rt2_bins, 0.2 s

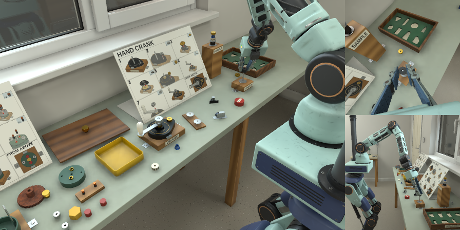R 540 -380 848, 41 -32 -85, -60 -80 1, 24. Camera -155 601 1418, 64 -50 -58, -64 -77 -3

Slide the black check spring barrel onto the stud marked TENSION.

0 128 128 114 128 128 128 218
